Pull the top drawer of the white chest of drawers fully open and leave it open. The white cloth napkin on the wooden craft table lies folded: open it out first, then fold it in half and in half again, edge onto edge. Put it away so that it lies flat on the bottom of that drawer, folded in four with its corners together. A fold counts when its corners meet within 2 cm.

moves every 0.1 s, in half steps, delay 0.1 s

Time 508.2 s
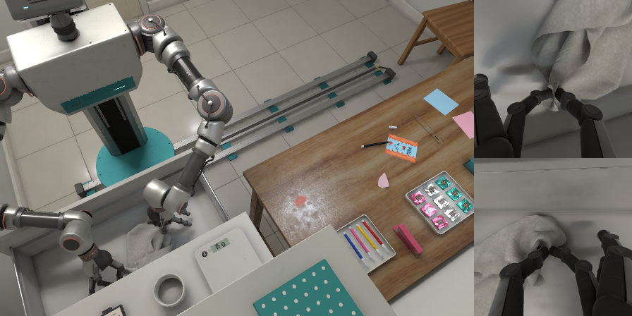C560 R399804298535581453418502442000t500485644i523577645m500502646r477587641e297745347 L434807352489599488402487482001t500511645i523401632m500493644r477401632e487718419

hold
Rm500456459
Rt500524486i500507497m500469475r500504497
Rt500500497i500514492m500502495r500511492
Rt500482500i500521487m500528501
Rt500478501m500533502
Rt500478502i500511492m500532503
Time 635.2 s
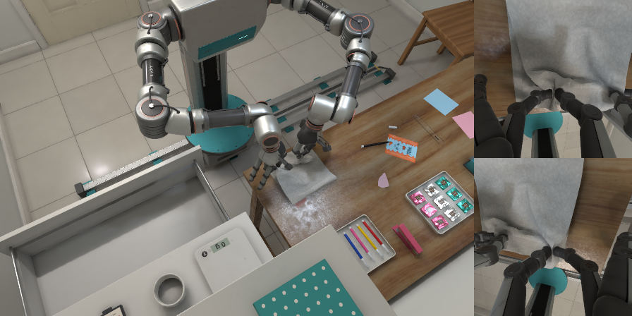C560 R540767392521598501426517435000t500489645i523600632m500507645r477599632e442703399 L566771407488598482413481454001t500511645i523400631m500492645r477461646e611702490

L505500503
R504500501 L503500503
R504500501 L504500501
hold
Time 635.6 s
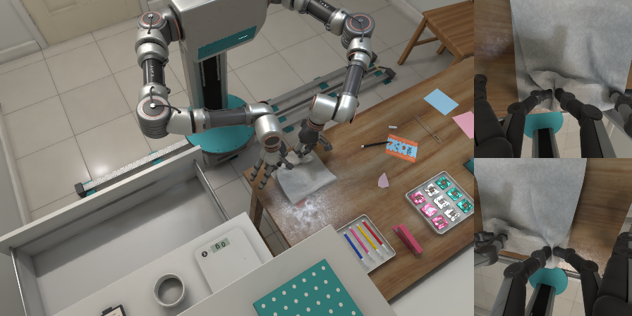C560 R541767392521598501426517435000t500489645i523600632m500507645r477599632e443703400 L567771408488598482413481454001t500511645i523400631m500492645r477461646e611702491

hold
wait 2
L500496500
L500494500
R498500500 L495494497
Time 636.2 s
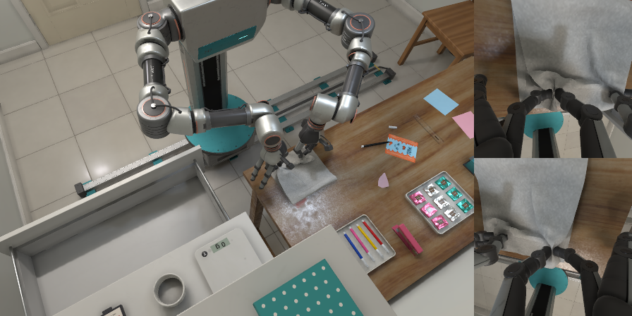C560 R541767393521598501426517435000t500489645i523600632m500507645r477599632e444703400 L567771408488598482413481454001t500511645i523400631m500492645r477461646e612702491

R496500499 L491498496
R496502499 L493504496
L498508500
R500502500 L500508500
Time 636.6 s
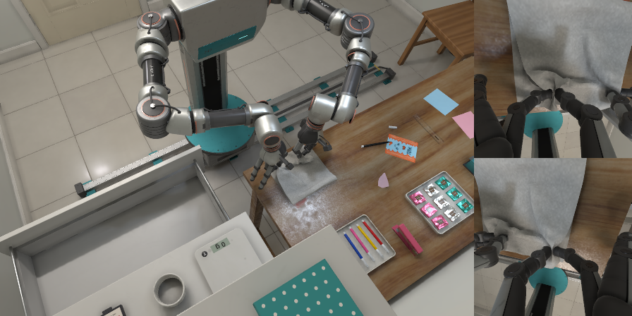C560 R541767392521598501426517435000t500489645i523600632m500507645r477599632e443703400 L566770407488598482413481454001t500511645i523400631m500492645r477461646e611702490

L500508500
L500506500
hold
R502500500 L502504500
